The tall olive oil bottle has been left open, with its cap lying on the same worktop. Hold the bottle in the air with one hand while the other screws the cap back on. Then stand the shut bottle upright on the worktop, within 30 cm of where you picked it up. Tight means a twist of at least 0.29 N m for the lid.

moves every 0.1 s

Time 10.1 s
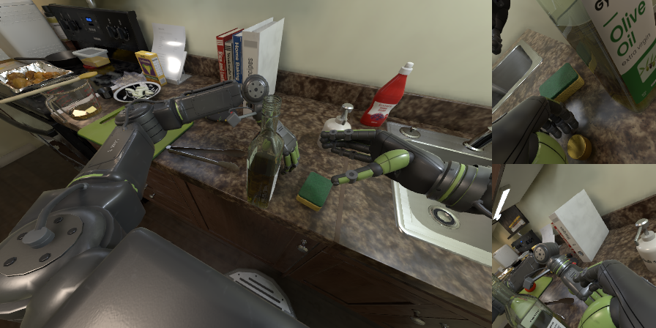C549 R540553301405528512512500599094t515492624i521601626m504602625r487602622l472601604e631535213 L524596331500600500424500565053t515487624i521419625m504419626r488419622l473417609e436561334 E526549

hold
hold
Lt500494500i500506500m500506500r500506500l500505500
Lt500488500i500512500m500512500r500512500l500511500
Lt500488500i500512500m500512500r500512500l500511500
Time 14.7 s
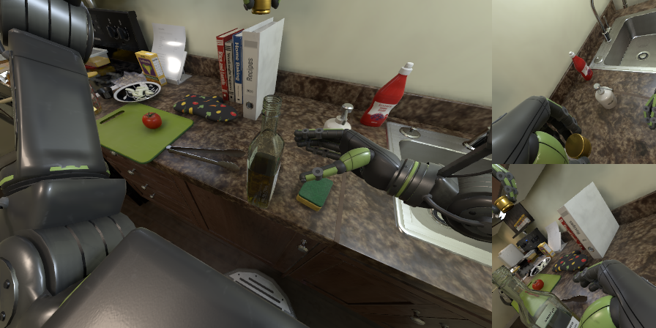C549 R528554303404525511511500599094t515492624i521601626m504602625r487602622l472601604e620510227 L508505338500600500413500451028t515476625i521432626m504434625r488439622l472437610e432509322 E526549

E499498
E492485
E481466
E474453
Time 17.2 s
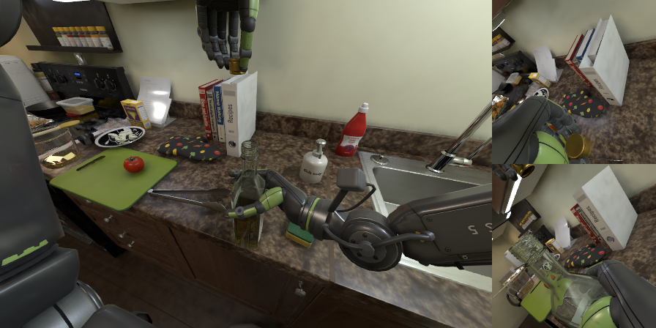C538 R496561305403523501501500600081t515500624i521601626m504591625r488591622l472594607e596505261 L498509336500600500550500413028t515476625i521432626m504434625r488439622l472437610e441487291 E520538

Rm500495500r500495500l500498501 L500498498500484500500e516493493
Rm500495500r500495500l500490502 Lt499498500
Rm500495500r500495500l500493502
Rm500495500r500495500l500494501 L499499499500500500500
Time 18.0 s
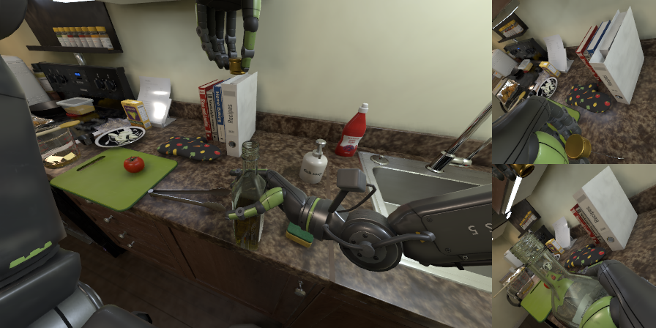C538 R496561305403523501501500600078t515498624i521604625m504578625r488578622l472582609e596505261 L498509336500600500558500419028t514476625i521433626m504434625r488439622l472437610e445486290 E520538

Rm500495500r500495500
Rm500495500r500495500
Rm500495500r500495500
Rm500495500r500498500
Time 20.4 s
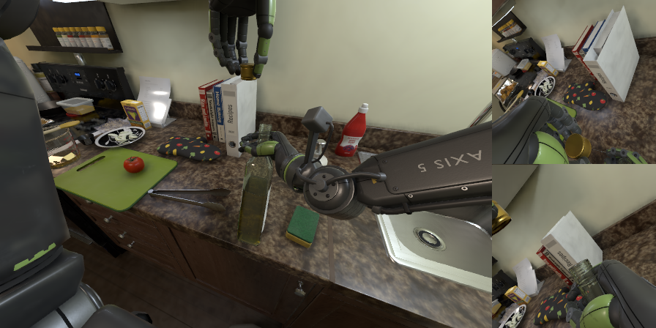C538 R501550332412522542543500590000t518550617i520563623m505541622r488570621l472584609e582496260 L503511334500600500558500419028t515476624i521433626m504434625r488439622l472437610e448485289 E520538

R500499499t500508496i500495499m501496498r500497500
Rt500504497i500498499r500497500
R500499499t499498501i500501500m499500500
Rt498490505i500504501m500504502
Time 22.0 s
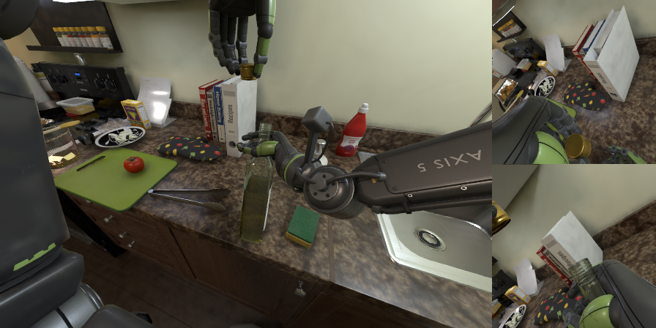C538 R501550332412522542543500590005t516537622i521570625m504544624r488564621l473582610e582496260 L503511334500600500558500419028t515476624i521433626m504434625r488439622l472437610e448485289 E520538

Rt499501500i500498500m500500499r500499500
Rt501517494i500490498m501496498r500497499
Rt503526488i500485496m501494496r500496499
Rt502520491i500490497
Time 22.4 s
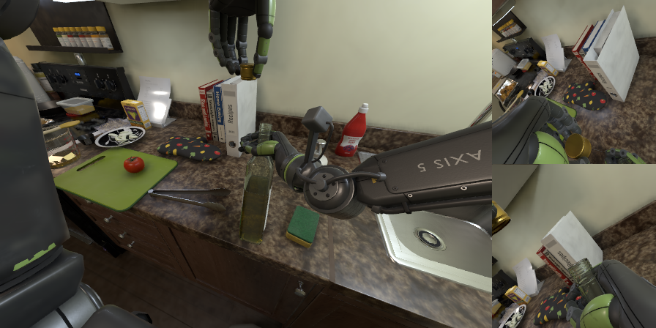C538 R501550332412522542543500590000t518549618i521561623m505542623r488561621l473582610e582496260 L503511334500600500558500419028t515476624i521433626m504434625r488439622l472437610e448485289 E520538

Rt500502499i500500499m500498499r500499500
Rt498491504i500504501m499502502
Rt498484506i500508502m499504503r500502501l500501500
Rt498483506i500508502m499505502
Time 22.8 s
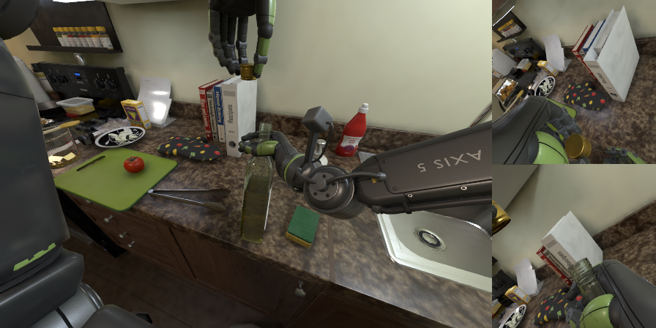C538 R501550332412522542543500590000t517542621i521567624m504543624r488561621l472583610e582496260 L503511334500600500558500419028t515476624i521433626m504434625r488439622l472437610e448485289 E520538

Rt498490503i500504501m500503501l500501500
Rt499499501i500499500m500501500r500499500l500501500
Rt501514495i500492498m501496498r500498499
Rt503525488i500486496m501493496r500496499l500499500
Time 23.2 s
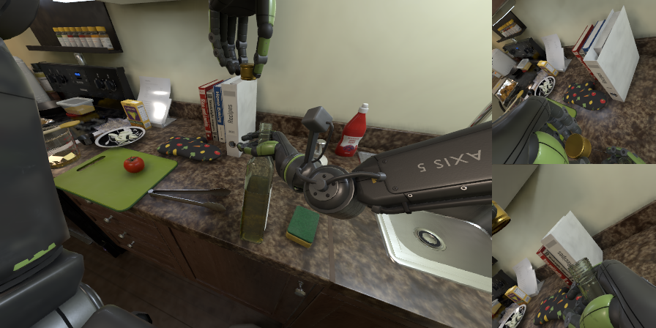C538 R501550332412522542543500590000t517543621i521565624m505544624r488560621l472584610e582496260 L503511334500600500558500419028t515476624i521433626m504434625r488439622l472437610e448485289 E520538

Rl500499500
Rt500506497i500498499m500497498r500499500
Rt499493504i500503501m500502501
Rt498485506i500507502m500504503r500501501l500501500
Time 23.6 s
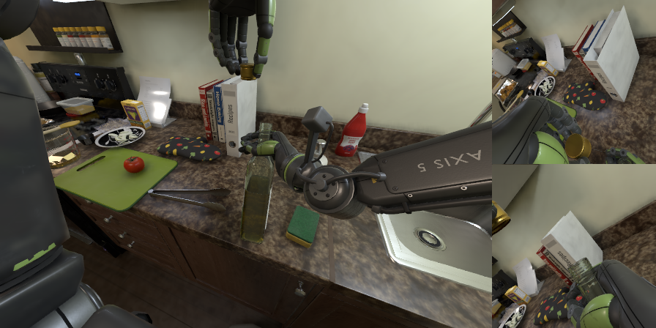C538 R501550332412522542543500590000t518550618i521563623m505540622r488559621l472583610e582496260 L503511334500600500558500419028t515476624i521433626m504434625r488439622l472437610e448485289 E520538

Rt498481506i500509502m499505503r500502501
Rl500501500
Rt498492503r499500500l500501500
Rt500504500i500497500m500499500r500499500
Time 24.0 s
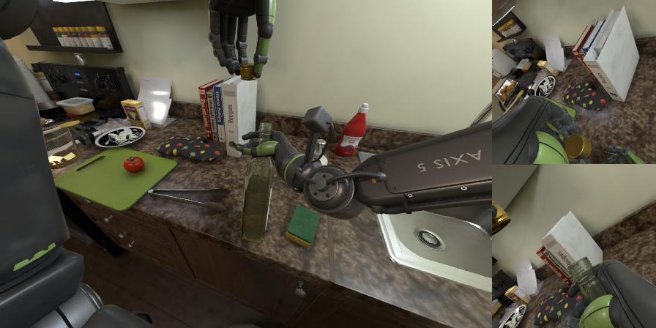C538 R501550332412522542543500590009t516534623i521571625m504545624r487560621l472585610e582496260 L503511334500600500558500419028t515476624i521433626m504434625r488439622l472437610e448485289 E520538

Rt502518494i499490498m501496498r500498499
Rt503528487i499485496m501493496r501496499l500499500
Rt502521489
Rt500507497i500496499m500497498
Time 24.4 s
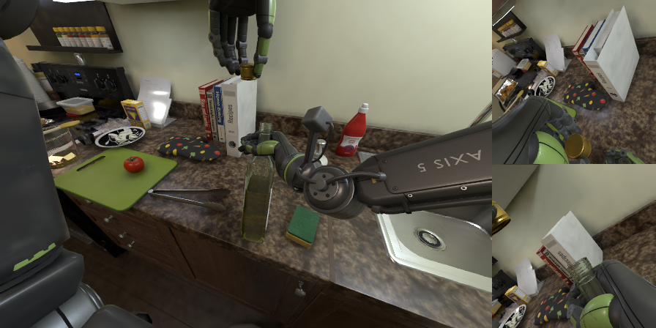C538 R501550332412522542543500590000t519552617i520561623m506541622r488556620l472584610e582496260 L503511334500600500558500419028t515476624i521433626m504434625r488439622l472437610e448485289 E520538

Rt498496502i500501500m499500500
Rt497489504i500505501m499502501r499501501l500501500
Rt497482506i500509502m499505503r499502501
hold
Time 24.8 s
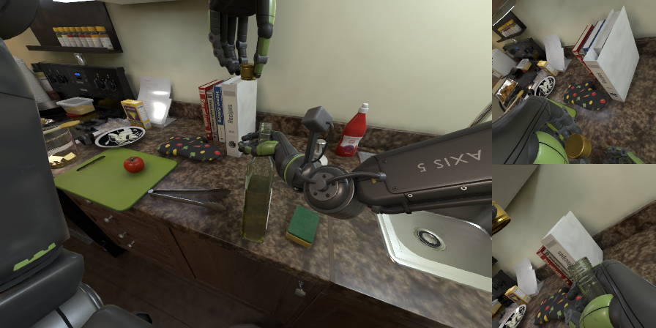C538 R501550332412522542543500590001t517540621i520568625m504543624r487557621l472585610e582496260 L503511334500600500558500419028t515476624i521433626m504434625r488439622l472437610e448485289 E520538

Rt498490503l500501500
Rt499503499i500498499m500499499r500499500
Rt502518494i500490498m501495497r501498499
Rt503527488i500485496m501493496r501496499l501499500
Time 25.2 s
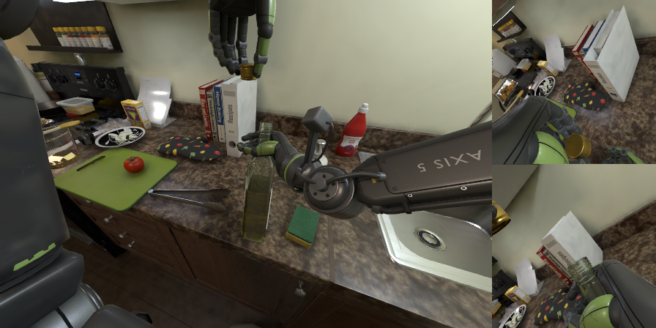C538 R501550332412522542543500590000t516540622i520567624m505544624r488557621l472586610e582496260 L503511334500600500558500419028t515476624i521433626m504434625r488439622l472437610e448485289 E520538

hold
Rt499504498i500499500m499497498r500499500
Rt498494503i500503501m499501500
Rt498486506i500507502m499503502r499502501l500501500
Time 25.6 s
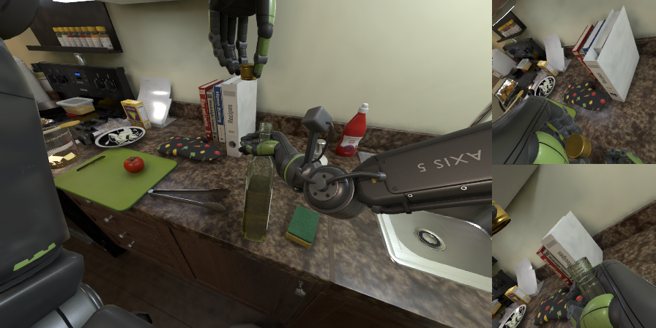C538 R501550332412522542543500590000t517550618i521562623m504541622r488554620l473585610e582496260 L503511334500600500558500419028t515476624i521433626m504434625r488439622l472437610e448485289 E520538

Rt498483506i500508502m500505503
Rt498492503i500504501m500502502
Rt498493501i500503500m500502501l500501500
Rt500506497i500496499m500498499r500499500
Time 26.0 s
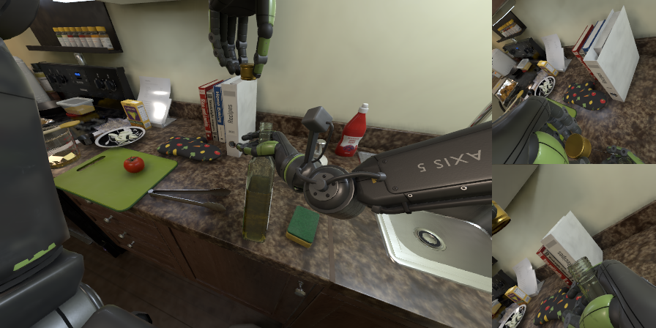C538 R501550332412522542543500590005t516537623i521570625m504544624r487555621l472587610e582496260 L503511334500600500558500419028t515476624i521433626m504434625r488439622l472437610e448485289 E520538

Rt502518492i500489497m500495497r501497499l500499500
Rt503525488i500486496m501493496r501496499l500499500
Rt502518491
Rt501508496m501498498l500499500
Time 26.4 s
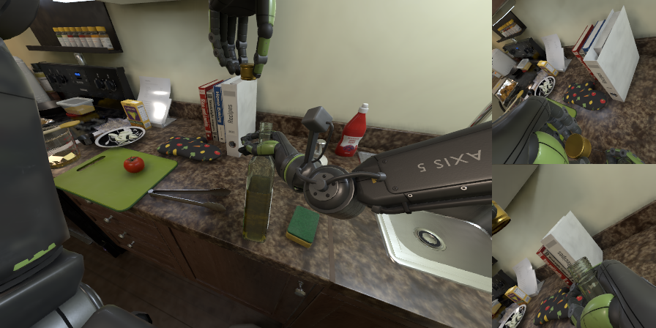C538 R501550332412522542543500590000t518554616i521561623m505538621r488552620l472586610e582496260 L503511334500600500558500419028t515476624i521433626m504434625r488439622l472437610e448485289 E520538

Rt500500501i499497499m500502500l500499500
Rt499492504i500502501m500504502r500501500l500501500
Rt498486506i500506502m499506504r499502501l500501500
Rt498482506i500508502m499506504l500501500
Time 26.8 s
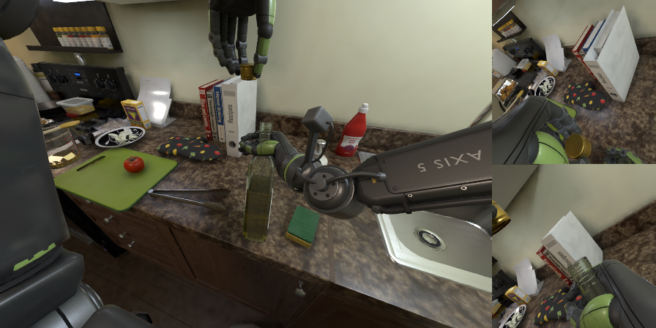C538 R501550332412522542543500590000t517545620i521566625m505542623r488553621l472586610e582496260 L503511334500600500558500419028t515476624i521433626m504434625r488439622l472437610e448485289 E520538

Rl500501500
Rt498492502
Rt500504499i500497499m500499499r500499500
Rt502518493i500490497m501495497r500498499
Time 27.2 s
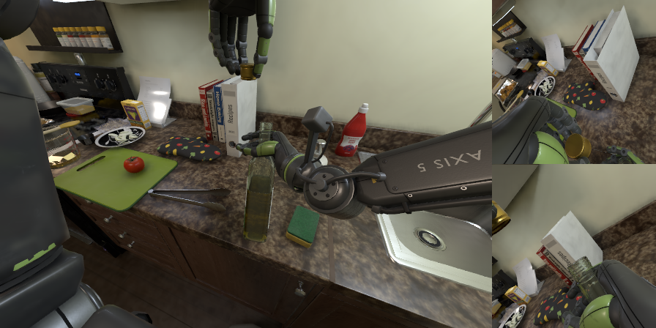C538 R501550332412522542543500590003t516538622i521568625m504545624r487553621l472587610e582496260 L503511334500600500558500419028t515476624i521433626m504434625r488439622l472437610e448485289 E520538

Rt503527487i500485495m501492495r501496499l501499500
Rt502521490i500489497m501493496
Rt500504498i500498500m500498499r500499500
Rt499494503i500502501m500502501
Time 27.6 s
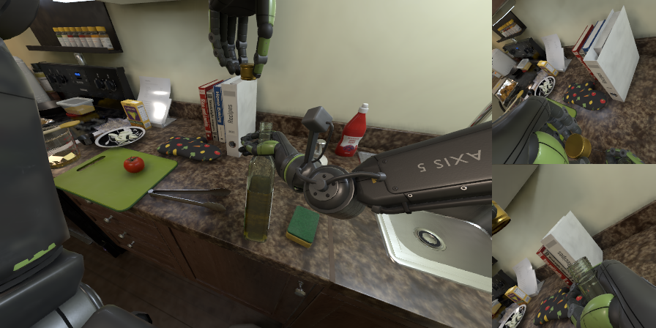C538 R501550332412522542543500590000t518552617i521562623m505540621r488550620l473586610e582496260 L503511334500600500558500419028t515476624i521433626m504434625r488439622l472437610e448485289 E520538

Rt498486506i500506502m499505503r499502501l500501500
Rt498483506i500508502m499505503
Ri500506501
Rl500501500
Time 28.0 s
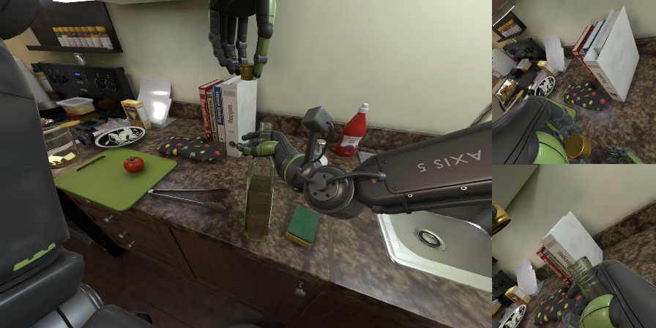C538 R501550332412522542543500590005t516537623i521569625m504544624r487551621l472587609e582496260 L503511334500600500558500419028t515476624i521433626m504434625r488439622l472437610e448485289 E520538

Rt500509497i500495499m500498499r500499500l501500500
Rt502522491i500488497m501494497r501497499l500499500
Rt503526488i499486496m501493496r501497499
Rt502517491r501497499
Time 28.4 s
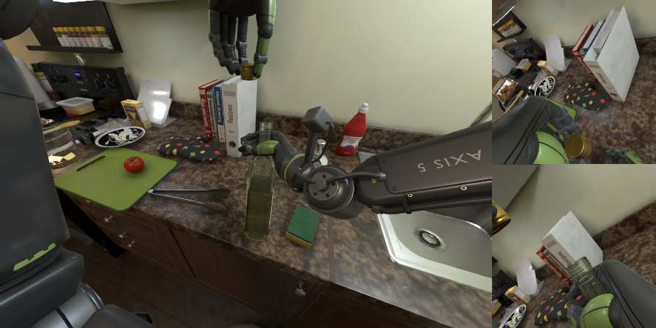C538 R501550332412522542543500590000t518552617i521561623m505541622r488549620l472587610e582496260 L503511334500600500558500419028t515476624i521433626m504434625r488439622l472437610e448485289 E520538

Rt500506497i500495498m500498498l500499500
Rt499498501i500499500m499500500r499500500
Rt498489504i500504501m499503501r499502501l501500500
Rt497482506i500509502m499505503r499503501l500501500
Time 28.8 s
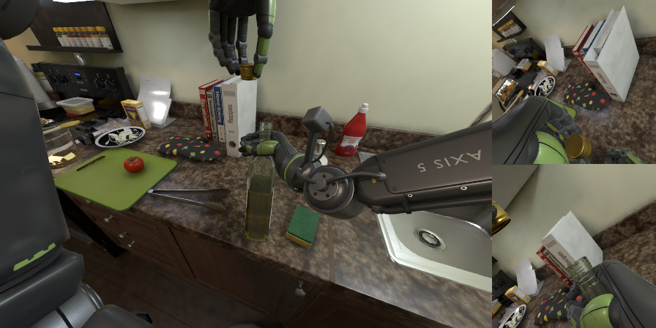C538 R501550332412522542543500590000t517547619i521564624m504541622r488548621l473586609e582496260 L503511334500600500558500419028t515476624i521433626m504434625r488439622l472437610e448485289 E520538

Rr500502501
Rt498492503i500503501
Rt499501500i500498500m501500500
Rt501515495i500491498m501496498r500498499
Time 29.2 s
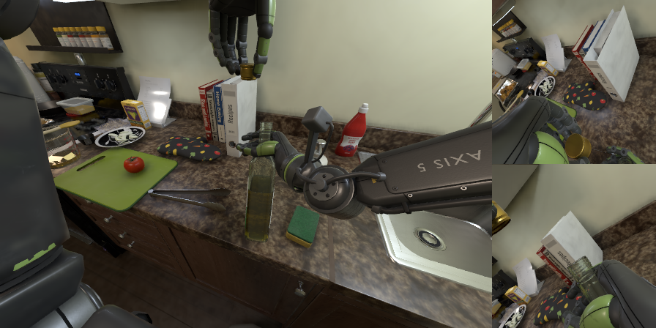C538 R501550332412522542543500590004t515538622i521568625m505545624r488550621l472587610e582496260 L503511334500600500558500419028t515476624i521433626m504434625r488439622l472437610e448485289 E520538

Rt503526488i500486496m501493496r501497498l500499500
Rt502520491i500490497m500494496
Rt499502499i500499500m500498499r500500501
Rt498490504i500504501m500503502r499503501
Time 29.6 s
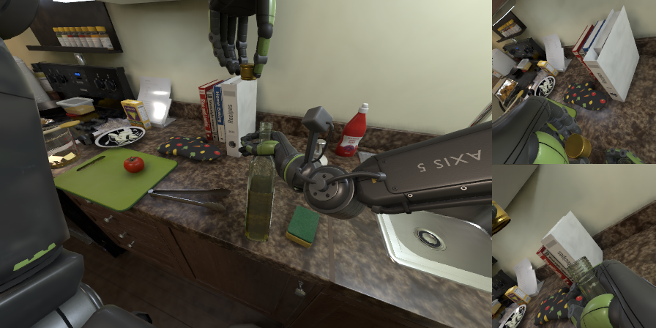C538 R501550332412522542543500590000t517552617i521561623m505540621r488548620l472586610e582496260 L503511334500600500558500419028t515476624i521433626m504434625r488439622l472437610e448485289 E520538

Rt498482506i500508502m500505503r499503501l500501500
Rm500505503r500501501
Ri500505501r500501501
Rl500501500
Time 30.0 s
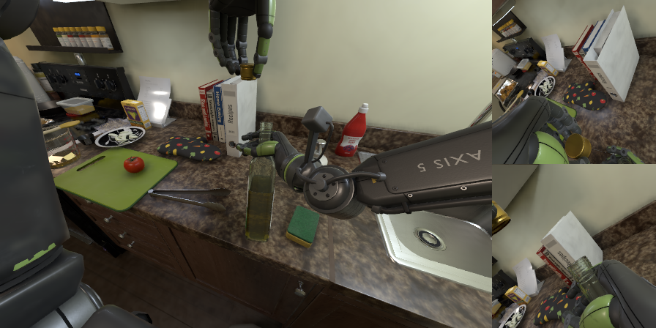C538 R501550332412522542543500590007t516535623i521570625m505545625r488550622l472587610e582496260 L503511334500600500558500419028t515476624i521433626m504434625r488439622l472437610e448485289 E520538

Rt500506499i500497499m500499499r500499499
Rt502519493i500489497m500495497r500497499l501500500
Rt503527487i499485495m501492495r500496498
Rt502520490i499490497m501493496
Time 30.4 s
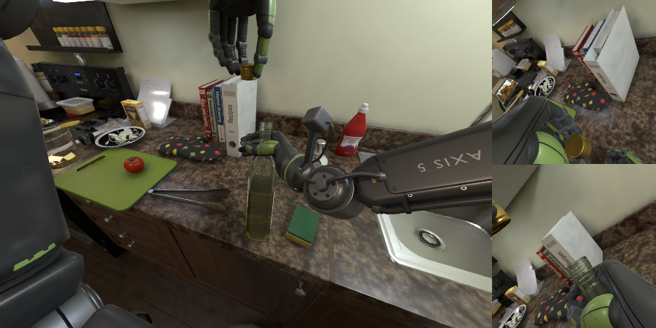C538 R501550332412522542543500590000t517553616i520561623m505539621r488547620l473587610e582496260 L503511334500600500558500419028t515476624i521433626m504434625r488439622l472437610e448485289 E520538

Rt501509495m501497498l500499500
Rt500499501i500498500m500502501r500500501
Rt499491504i501503501m500504502r500502501l500501500
Rt498484506i501507502m500505503r500502501l500501500
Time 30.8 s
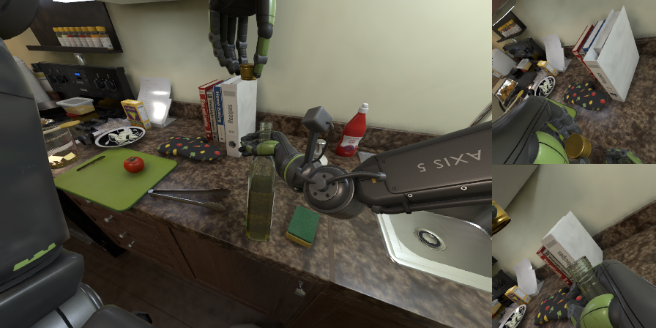C538 R501550332412522542543500590000t517551617i521562623m505540622r488547620l472587610e582496260 L503511334500600500558500419028t515476624i521433626m504434625r488439622l472437610e448485289 E520538

Rt498482506i500508502m499505503l500501500
Rr500502501l500501500
Rt498492502i500502500
Rt499505498i500496499m500499499r500500501l500501500
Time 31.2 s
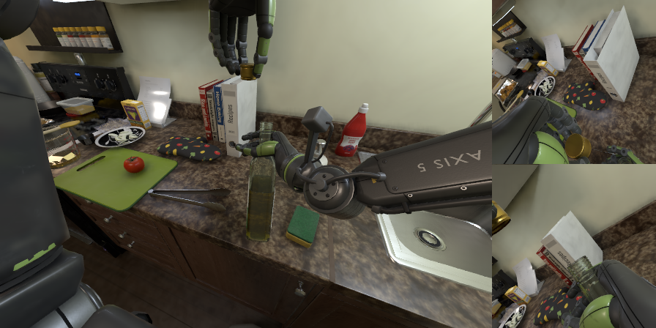C538 R501550332412522542543500590008t515534623i521570625m504545624r488549621l472589609e582496260 L503511334500600500558500419028t515476624i521433626m504434625r488439622l472437610e448485289 E520538

Rt502520492i500489497m501495497r500498499
Rt504528488i500485496m501493496r500496498l501500500
Rt502520491i500490497
Rt499503499i500499500m500498499r500499500
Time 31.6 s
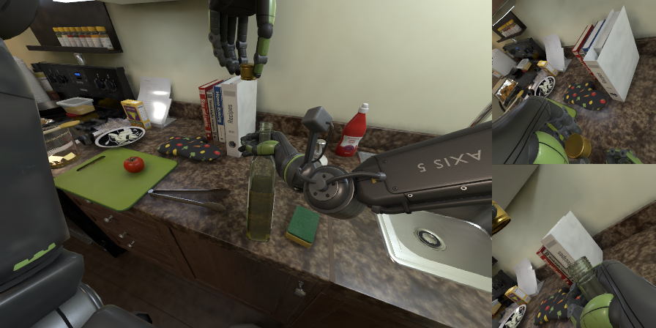C538 R501550332412522542543500590000t518552617i521561623m505541622r488545620l472589609e582496260 L503511334500600500558500419028t515476624i521433626m504434625r488439622l472437610e448485289 E520538

Rt498493503i500503501m499502501r500501501l500501500
Rt497485505i500507501m499504502r500502501
R500499498t497483506i500508502m499505503r500502501l500501500
R500499495500499500500t497479505i500511502m499509503r499506502l500502499
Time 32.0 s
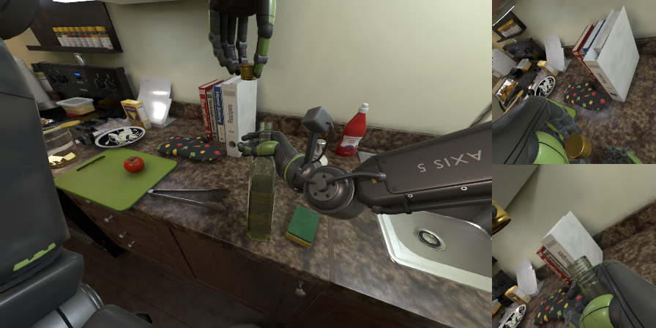C538 R501550332412523542543500590003t516538622i521569625m504544624r488548621l472590609e582496260 L503511334500600500558500419028t515476624i521433626m504434625r488439622l472437610e448485289 E520538

R500499492500497500500t498472504i500518502m498533505r497529504l500504499e512506500
R501498490500496500500t500466502i500522500m500541502r499543501l500506498
R501499489500495500500t500473500i500518499m501538499r500534499
R501499488501494500500r500519497
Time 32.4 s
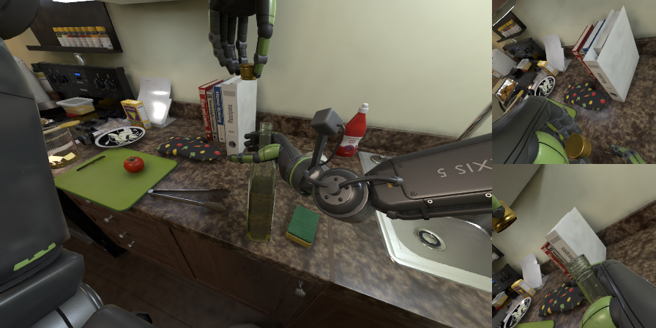C538 R501550328409523536537500593073t515502625i521593626m504589627r486589623l472596607e587498259 L503511334500600500558500419028t515476624i521433626m504434625r488439622l472437610e448485289 E520538

R501499489500495500500m500510498r501508498
R500499489500495500500m500503499
R500499488500495500500
R500499488500495500500
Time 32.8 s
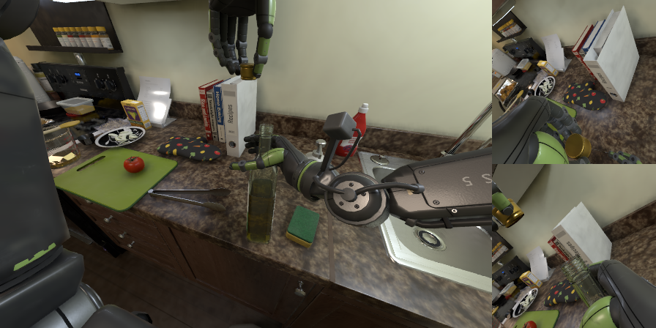C538 R501550323407523529530500596080t515499624i521595625m504594625r487594622l472596607e592500258 L503511334500600500558500419028t515476624i521433626m504434625r488439622l472437610e448485289 E520538

R501499489500495500500i500499500
R501499489500494500500
R501499489500494500500
R500499489500495500500
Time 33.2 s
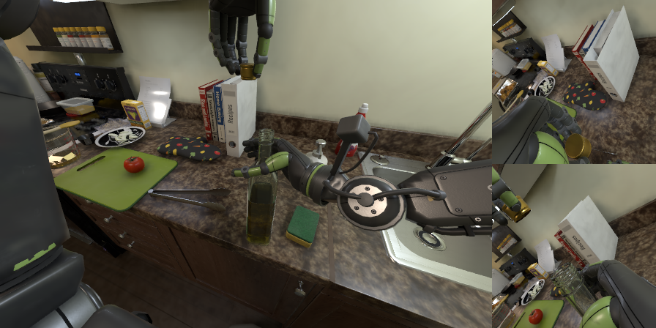C538 R501550319405522521521500598080t515499624i521594625m504594625r487594622l472595607e597502256 L503511334500600500558500419028t515476624i521433626m504434625r488439622l472437610e448485289 E520538

R500499489501495500500
R500499489500495500500
R500499489500495500500
R500499489500495500500
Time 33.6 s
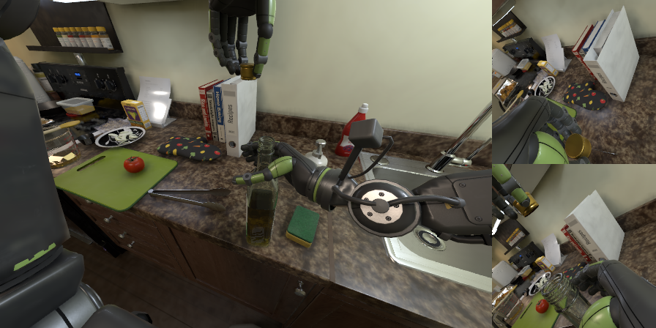C538 R501550314404522514514500599080t515499624i521594625m504594625r487594622l472595607e601504255 L503511334500600500558500419028t515476624i521433626m504434625r488439622l472437610e448485289 E520538

R501499489500495500500t501501500
R501499489500494500500
R500499489500494500500
R500499489500495500500
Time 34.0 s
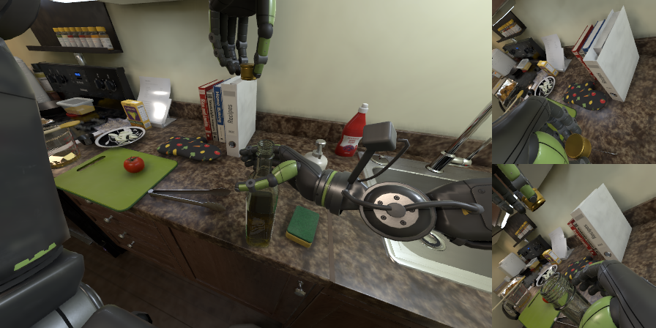C538 R501550309403522506506500600079t515500624i521594625m504594625r487594622l472595607e606508253 L503511334500600500558500419028t515476624i521433626m504434625r488439622l472437610e448485289 E520538

R499499490501496499500
R499499492501497499500t500499500
R499499494500497500500
R500499496
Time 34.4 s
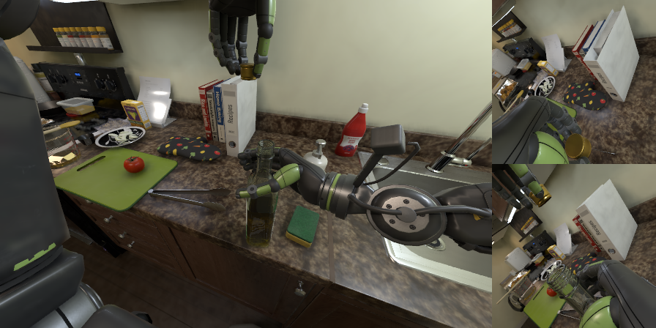C538 R501549306403523502502500600080t515499624i521594625m504594625r487594622l472595607e608510252 L503511334500600500558500419028t515476624i521433626m504434625r488439622l472437610e448485289 E520538

hold
hold
hold
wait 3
R499499498
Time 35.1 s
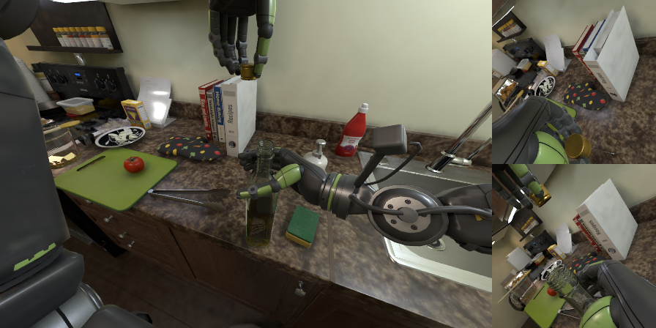C538 R501549306403522501501500600080t515499624i521594625m504594625r487594622l472595607e609510252 L503511334500600500558500419028t515476624i521433626m504434625r488439622l472437610e448485289 E520538

hold
hold
R500505499500499500500
R501511499
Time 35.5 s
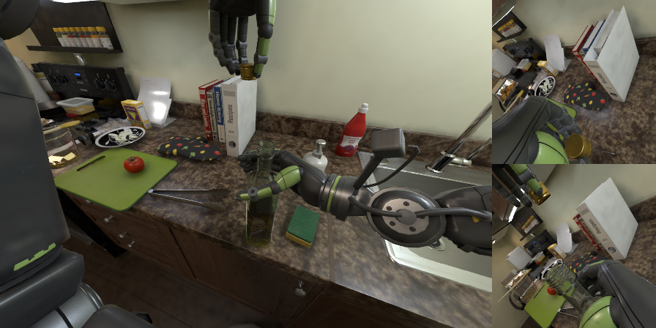C538 R501551306403522500500500600080t515499624i521594625m504594625r487594622l472595607e609511253 L503511334500600500558500419028t515476624i521433626m504434625r488439622l472437610e448485289 E520538

R502515500500499500500
R502517500500499500500
R502517500500499500500
R502516499500499500500t500505500i500495500m500495500r500495500l500496502
